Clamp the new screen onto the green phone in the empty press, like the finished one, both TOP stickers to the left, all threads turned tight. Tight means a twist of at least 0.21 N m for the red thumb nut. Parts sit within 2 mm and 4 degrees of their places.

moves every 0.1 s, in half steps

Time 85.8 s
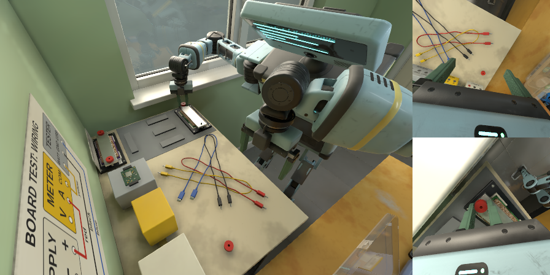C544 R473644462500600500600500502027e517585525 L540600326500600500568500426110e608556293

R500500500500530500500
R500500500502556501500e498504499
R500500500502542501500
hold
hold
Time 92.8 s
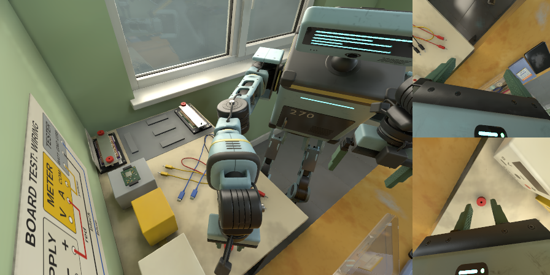C544 R519639290500600500401500513042e525592366 L597600315500600500591500459110e673556312

R502516507500510500500
R504534514500520500500
R505554518500524500500
R505562516500522500500
R503548509500514500500
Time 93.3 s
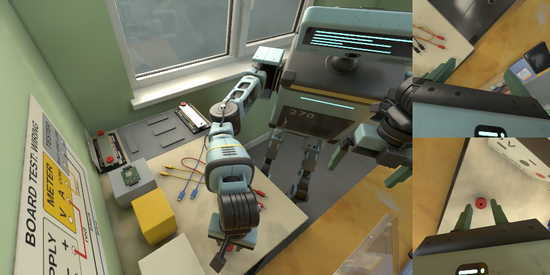C544 R520650293500600500404500529042e519599370 L597600315500600500591500459110e673556312

R503524503
R500508500
hold
hold
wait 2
R502500501500500500475
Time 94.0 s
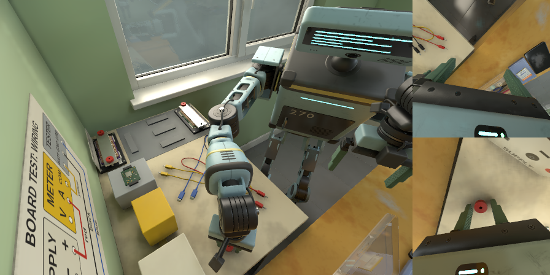C544 R520653293500600500405500531042e519600370 L597600315500600500591500459110e673556312

hold
hold
hold
hold
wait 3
R498490499
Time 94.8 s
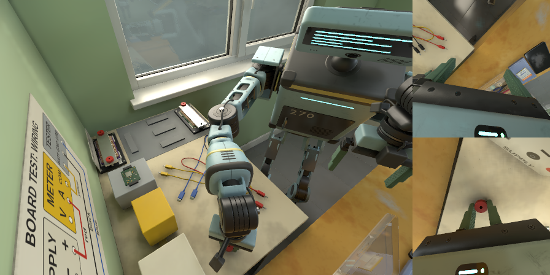C544 R520653293500600500405500531026e519600371 L597600315500600500591500459110e673556312

R498476499
R499452502500498500500
R500434508500494500500
R495438530500480500500
R491458556500464500500
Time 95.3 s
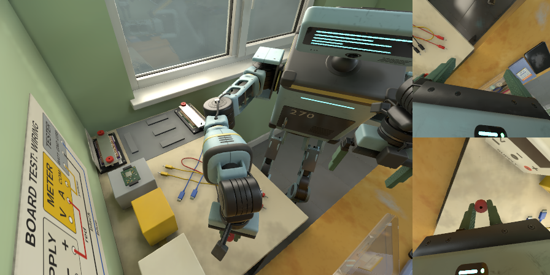C544 R519639298499600500402499521026e515595373 L597600315500600500591500459110e673556312

R485482581501450498500
R484496598503438499500
R484500606503432499500
R484500606503430499500
R482500605501430498500
